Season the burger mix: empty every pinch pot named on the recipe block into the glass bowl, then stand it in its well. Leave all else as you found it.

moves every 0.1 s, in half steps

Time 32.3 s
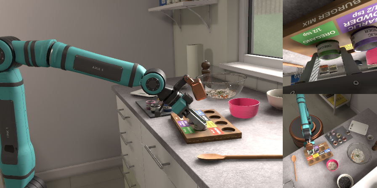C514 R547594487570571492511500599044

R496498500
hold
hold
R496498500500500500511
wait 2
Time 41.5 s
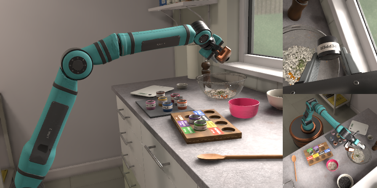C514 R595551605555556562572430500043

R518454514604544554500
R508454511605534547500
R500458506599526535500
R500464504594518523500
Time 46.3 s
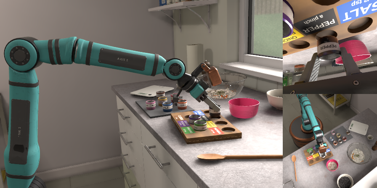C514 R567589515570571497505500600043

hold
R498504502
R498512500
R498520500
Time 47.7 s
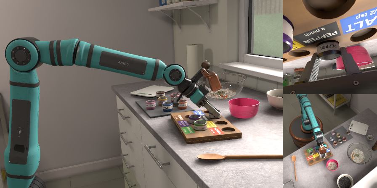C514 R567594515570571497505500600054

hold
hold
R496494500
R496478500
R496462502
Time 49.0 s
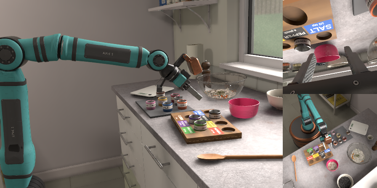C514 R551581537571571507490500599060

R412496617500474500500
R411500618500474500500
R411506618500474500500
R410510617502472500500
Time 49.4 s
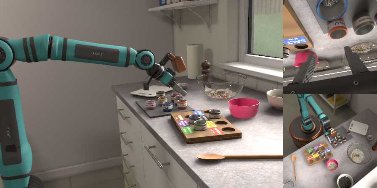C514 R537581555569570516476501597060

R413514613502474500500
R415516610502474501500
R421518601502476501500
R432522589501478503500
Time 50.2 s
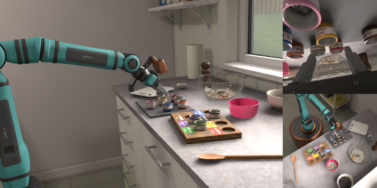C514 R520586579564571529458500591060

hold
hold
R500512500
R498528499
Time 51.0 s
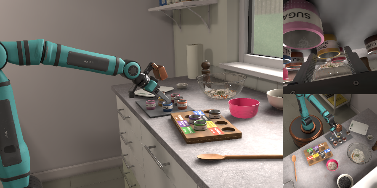C514 R520593579564571529458500591060

R498504499
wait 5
R498498499
hold
hold
R499498497500500500477
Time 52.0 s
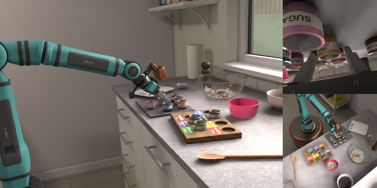C514 R520594579564571529458500591060

hold
hold
R498498499
R498488499
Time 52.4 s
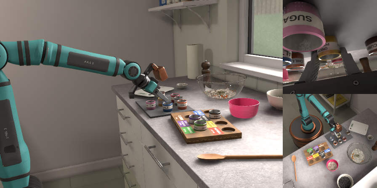C514 R520594578564571529458500591043

R498468499500500500493
R500442500
R500420500
R513406506500498500500
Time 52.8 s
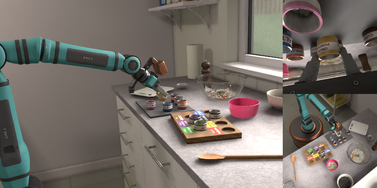C514 R520586579564571529458500591043

R532398512501494498500
R561400522501490498500
R586408530501488498500
R606422534500488500500
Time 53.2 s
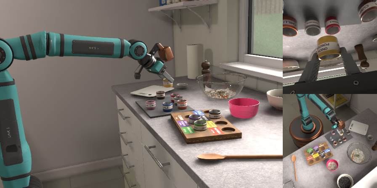C514 R530570582562571533453500589043

R618434538500486500500
R623448541500486500500
R627458544501486498500
R630466544501488498500
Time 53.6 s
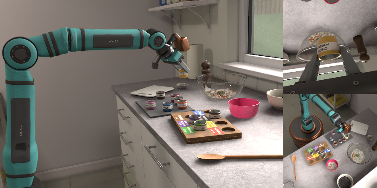C514 R550562589559571537447500585043

R633474544501488498500
R631480544501488498500
R629486544501486498500
R604490535
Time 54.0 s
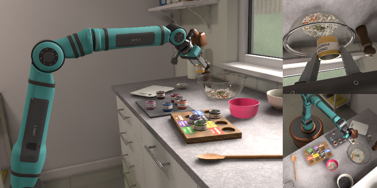C514 R571559596557571541441500581043

R565494522
R526496509501498498500
R503494502
hold
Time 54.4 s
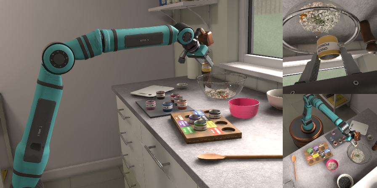C514 R577559598556571543440500580043

hold
hold
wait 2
R494496501
hold
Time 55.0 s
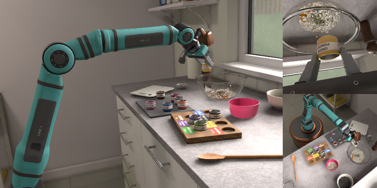C514 R577559598556571543440500580043

hold
R502496501516516512500
R505496504532536524500
R512496507551556538500
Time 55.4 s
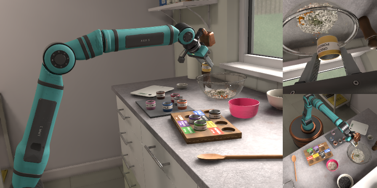C514 R578559598555571544449488585043

R516494508562570548500
R524490511570576552500
R530486512572580556500
R535484516576580556500
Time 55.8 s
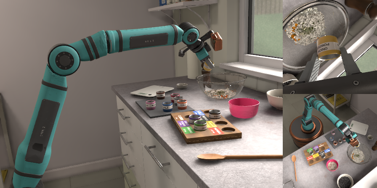C514 R582558600554570547496446584043

R538478517577580558500
R541476517580578558500
R543472517582576558500
R544470519584572558500
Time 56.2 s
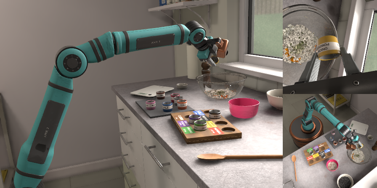C514 R589555603554564554547424544043

R545464520589568559500
R542462520593562559500
R537458520596556559500
R524456517601546556500
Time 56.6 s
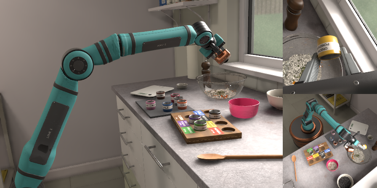C514 R596549606555552565576437485043

R513454513604538551500
R504456507602530540500
R499460503599522528500
R499466503590516515500
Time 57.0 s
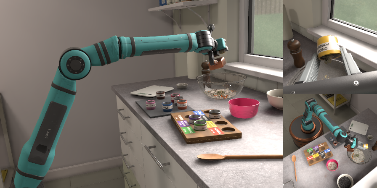C514 R597543607558524578581476446043

R498474501579508502500
R499478498569504494500
R498484497547502490500
hold
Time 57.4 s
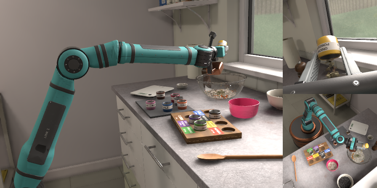C514 R598541607561494579579495439043

R497492500512500496500
hold
hold
hold
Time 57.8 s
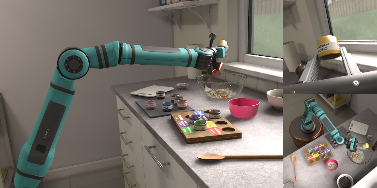C514 R598540607560491579579497439043

R488500464478502494500
R477506427453504485500
R465508388428504472500
R460514369411504460500
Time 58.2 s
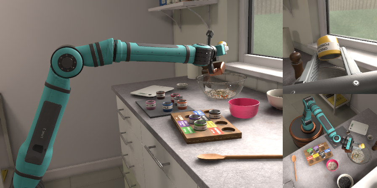C514 R595541596562505579577474441043

R461520364399500451500
R462524362391498444500
R461526361388492442500
R462528363386488442500
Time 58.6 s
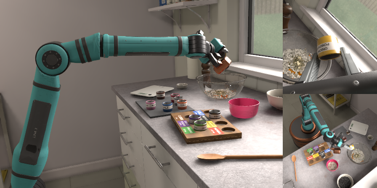C514 R589546574566530569562426473043

R463530364384484444500
R463532365383480447500
R462534365382476450500
R462536361380474456500
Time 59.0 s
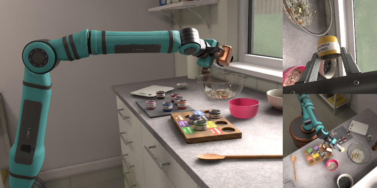C514 R583551552571549551536413534043

R460544357378472464500
R461550350376474473500
R457558343380476484500
R456564342388482495500
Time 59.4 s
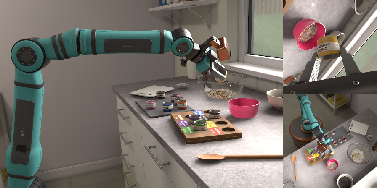C514 R577560528574563523516450585043

R455570348401492505500
R459572361418504509500
R465576382439512511500
R470578403457516510500
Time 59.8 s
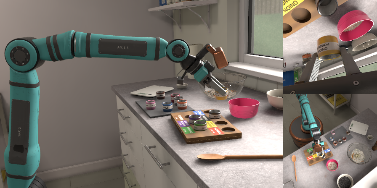C514 R571572505571570493517492598043

R478580431
R484578456488508502500
R491574477
R494562491
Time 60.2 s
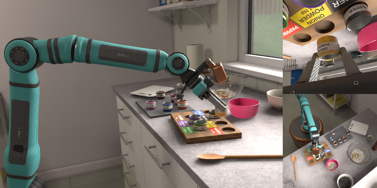C514 R569584498569570484522500598043

R496542499
hold
hold
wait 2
R498504500
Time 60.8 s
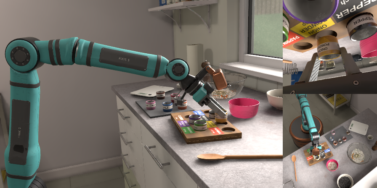C514 R569589498569570484522500598043

R498512500
R498520500
R498522500
R496520501
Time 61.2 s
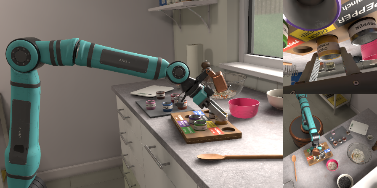C514 R569592498569570484522500598043

R496516501
hold
hold
hold
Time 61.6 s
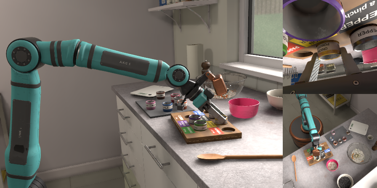C514 R569594498569570484522500598043

R498498500500500502517
hold
hold
hold
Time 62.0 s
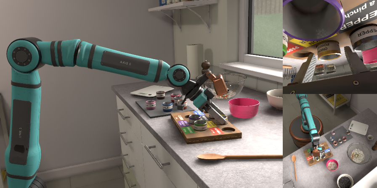C514 R569594498569571484522500598060

R496494501
R496478501
R497460503
R490444519
R480440539
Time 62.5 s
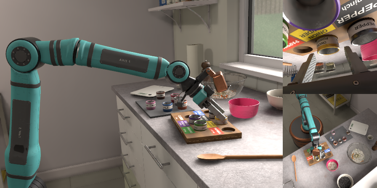C514 R568590498568571484522500598060

R467446571500494498500
R454458596500488498500
R446470618500478498500
R441478630500474500500
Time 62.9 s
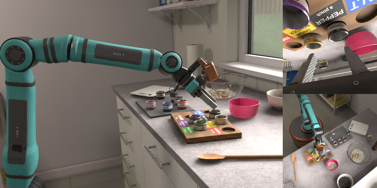C514 R563583511570571488517500599060

R438482636500470500500
R438486639502468500500
R437492640502468500500
R437494641502468500500
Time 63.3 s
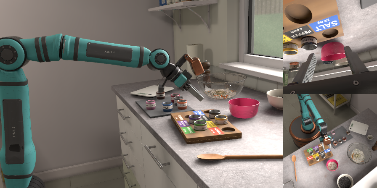C514 R553581533571570499501500600060

R437496642500468500500
R437498644500468500500
R437500641500468500500
R436502641502468502500
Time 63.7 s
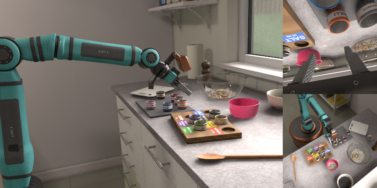C514 R543581556570570511483501599060

R436504641502468502500
R435506642502468500500
R435508642502468500500
R434510641502468501500
